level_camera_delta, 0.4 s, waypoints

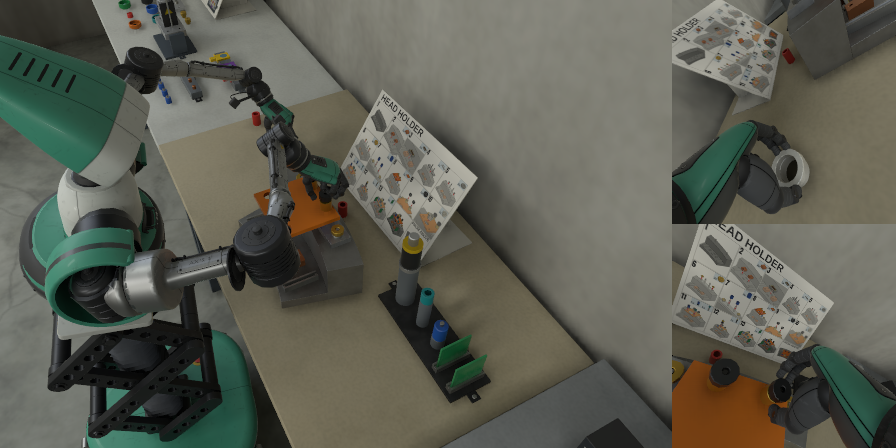R -34 944 960, 0 100 -1, 98 0 21, 37, tips 15 21 124, 24 73 126, 6 73 125, -10 41 58, -22 41 52. L -185 1132 1386, 0 100 0, -83 0 55, 50, tips 16 -15 124, 25 -79 125, 6 -80 125, -10 -43 56, -22 -42 51. Base. Camera 1168, 0 74 67, 100 1 0

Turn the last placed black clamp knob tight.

R501500498500395500501t500500500i499501500m500500500r500499507l500498507 L500500500500500500485t503464490i498519497m500518495r500500500l500500500 B500500500
